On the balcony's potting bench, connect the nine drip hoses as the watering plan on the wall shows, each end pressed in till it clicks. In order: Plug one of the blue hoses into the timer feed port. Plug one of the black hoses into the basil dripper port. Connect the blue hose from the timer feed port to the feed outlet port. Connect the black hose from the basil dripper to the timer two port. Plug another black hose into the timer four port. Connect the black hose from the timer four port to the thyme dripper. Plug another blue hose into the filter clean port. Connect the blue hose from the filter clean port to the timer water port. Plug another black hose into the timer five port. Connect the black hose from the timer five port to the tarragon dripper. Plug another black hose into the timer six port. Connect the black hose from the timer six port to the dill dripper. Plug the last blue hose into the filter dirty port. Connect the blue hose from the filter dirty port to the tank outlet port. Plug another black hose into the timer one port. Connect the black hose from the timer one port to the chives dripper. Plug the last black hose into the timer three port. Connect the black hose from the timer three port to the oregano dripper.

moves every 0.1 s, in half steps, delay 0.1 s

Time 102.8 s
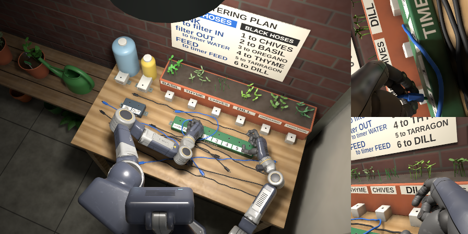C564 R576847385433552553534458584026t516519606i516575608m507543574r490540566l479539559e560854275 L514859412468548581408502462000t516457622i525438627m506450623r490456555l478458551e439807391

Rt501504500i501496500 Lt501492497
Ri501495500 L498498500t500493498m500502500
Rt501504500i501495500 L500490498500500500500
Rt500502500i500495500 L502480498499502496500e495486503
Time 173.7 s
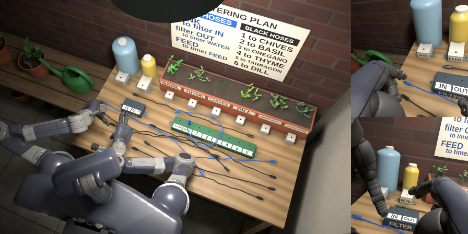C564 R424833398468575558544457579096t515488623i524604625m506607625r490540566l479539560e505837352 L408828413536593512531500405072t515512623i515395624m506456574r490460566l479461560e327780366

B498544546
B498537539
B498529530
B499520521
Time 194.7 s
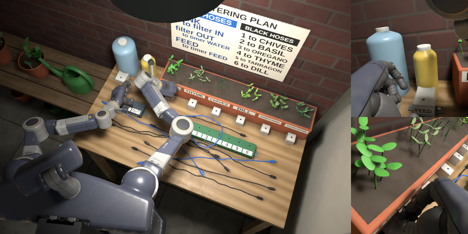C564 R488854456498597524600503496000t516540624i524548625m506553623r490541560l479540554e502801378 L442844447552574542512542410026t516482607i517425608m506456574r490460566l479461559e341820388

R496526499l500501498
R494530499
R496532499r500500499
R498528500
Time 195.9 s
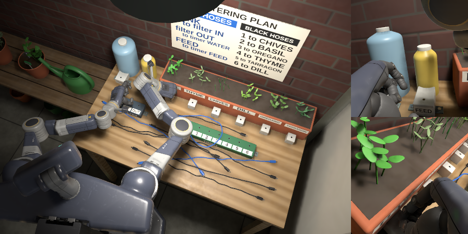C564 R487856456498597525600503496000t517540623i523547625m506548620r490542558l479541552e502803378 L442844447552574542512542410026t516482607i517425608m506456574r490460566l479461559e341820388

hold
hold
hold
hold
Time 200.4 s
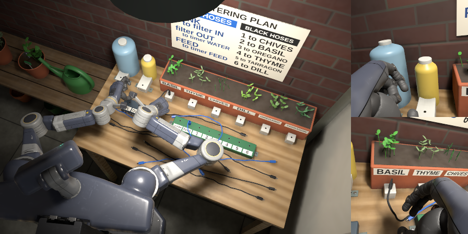C564 R473831420478594525578501563022t515528624i523566625m506565625r490540566l479539559e530796352 L442833447552574542512542410018t517476606i517430607m506456574r490460566l478461560e341815391

R513560508479488491500t500503500i500496500m500496500e497502504
R513562506479488491500t500503500i500496500e493504509
R511562506479488491500t501500500i500501500m500499500
R513562508479488491500t500505499i500499500m500497499r500501499l500500499
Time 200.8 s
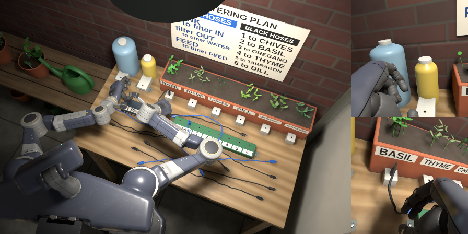C564 R477847422484599506571508570013t515532624i523561625m506560625r490540566l479539559e529798353 L442834447552575542512542410018t517476606i517430607m506456574r490460566l478461560e341815390

R513560508479490491500t500501500m500499500r499500500l500499500
R509552505481492493500t500504499i500497500m500498499r500500499l500500499
R506542503485492494500t500504499i500497499m500498499r500500497l501500497e487502518
R504542501t500499500i500501500m501500500r500500501l501500500
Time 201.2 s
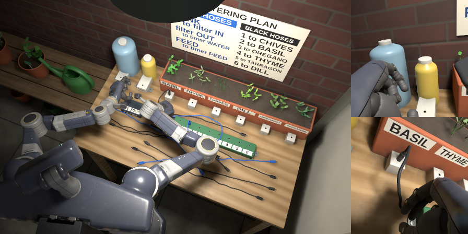C564 R479858423489599491567514573009t515535623i523560625m506558625r490540565l478539559e527800356 L442834447552575542512542410018t517476606i517430607m506456574r490460566l478461560e341815390

R500544500t500502500i500499500m500499500r500501500l501500500
R498540498t500503500i500499500m500498500r500501498l500501498
R498534498t500504499r500500497l500500497
R500526500500500500500t500497501i500501501m500502501r500500502l500500502
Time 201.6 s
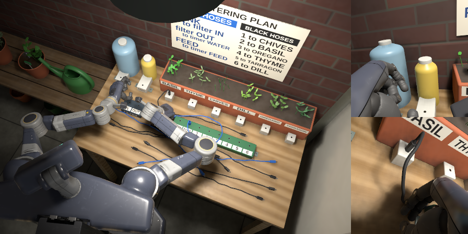C564 R479868423490599490567514573005t515538623i523559625m506557624r490541563l479540557e525803356 L442834447552574542512542410018t517476606i517430607m506456574r490460566l478461560e341815390

R503518507r500500502l500500502
R511508518m500503501r500500502l500500503e497496508
R520500529r500500502
R525500536
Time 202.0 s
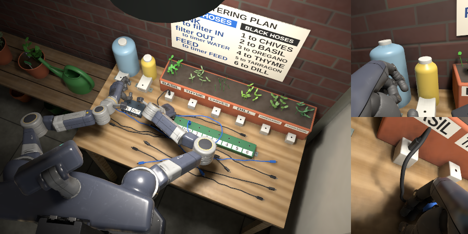C564 R482871427490599489567514573009t515535624i523557625m506559625r490540565l479539559e525805357 L442834447552574542512542410018t517476606i517430607m506456574r490460566l478461560e341815390

R525500538i501503500
R525500536
R523498534i501504501
R513488520i501504501m500502500
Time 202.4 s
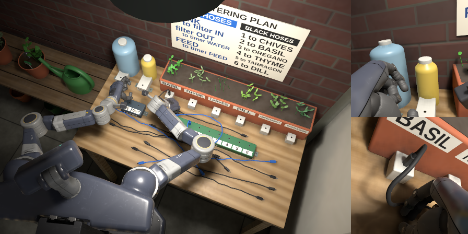C564 R487871435490599489567514573009t515535624i523558624m506558625r490540566l479539560e523804359 L442834447552574542512542410018t517476606i517430607m506456574r490460566l478461560e341815391

R503476505e501480506
R498452498i500500501
R497428495i500499500
R497410493i500498500m500499500
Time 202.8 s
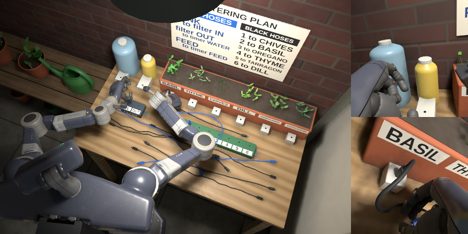C564 R488863436490599490567514573011t515535624i524561626m506560625r490540566l479539560e524801360 L442834447552574542512542410018t517476606i517430607m506456574r490460566l478461560e341815390

R497404495e505452505
R498418498e501454508
R496438497
R496466497
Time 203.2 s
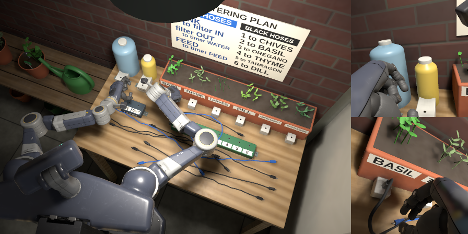C564 R488845436490599490567514573010t515534624i524559626m506559625r490540566l479539560e525791360 L442834447552574542512542410018t517476606i517430607m506456574r490460566l478461560e341815390

hold
hold
hold
hold
B500499500
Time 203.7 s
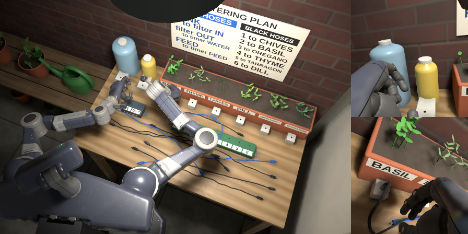C564 R487842436490599490567514573010t515534624i524559626m506559625r490540566l479539560e525790360 L442834447552574542512542410018t517476606i517430607m506456574r490460566l478461560e341815390

B498491499
B495477496
B493463494
B491455492
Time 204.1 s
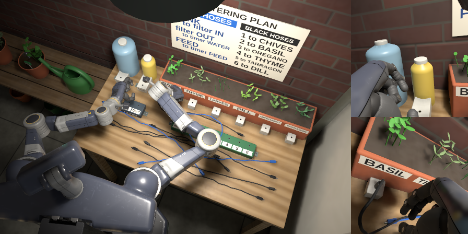C564 R493842434491599489567514573010t515534624i524559626m506559625r490540566l479539560e530790358 L448834445553574541512542410018t517476606i517430607m506456574r490460566l478461560e346815389

B490453492
B491459493
B494471496
L486500502500500498500 B498487498
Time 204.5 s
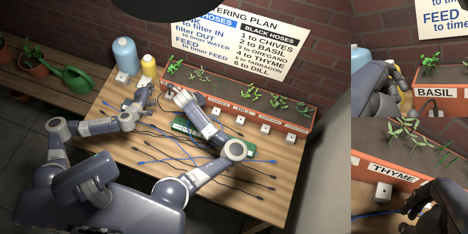C564 R518843425489599490569515571010t515534624i524559626m506559625r490540566l479539560e551790349 L474833437553575540509542410018t517476606i517430607m506456574r490460566l478461560e367815385

hold
hold
R498498498
hold
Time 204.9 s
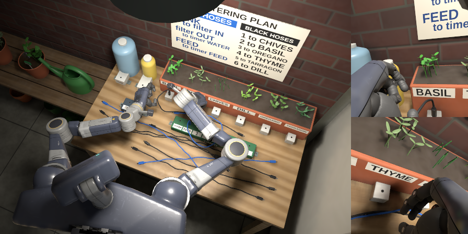C564 R517842425491599490569514571010t515534624i524559626m506559625r490540566l479539560e553790349 L472834438554574540510542410018t517476606i517430607m506456574r490460566l478461560e370815384

L509496493
hold
hold
hold
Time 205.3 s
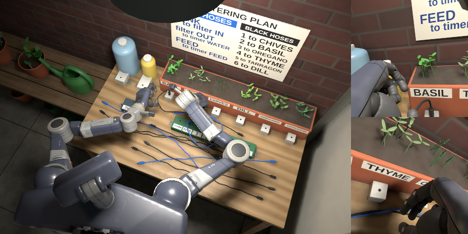C564 R519842425490599490569514571010t515534624i524559626m506559625r490540566l479539560e554790348 L474833437553574540509542410018t517476606i517430607m506456574r490460566l478461560e371815384

hold
R516482490500510500500
R537468483500522502500
R550464479500530502500
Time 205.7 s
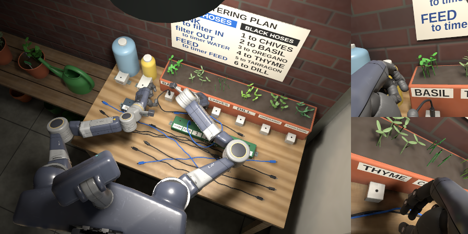C564 R521840424489599490573515567010t515534624i524559626m506559625r490540566l479539560e554789348 L473834438553574540509542410018t517476606i517430607m506456574r490460566l478461560e371815384

R554466478500534502500
R554474478500536502500e511486483
R554484478498536502500e511488483
R556492478498536502500e508496485
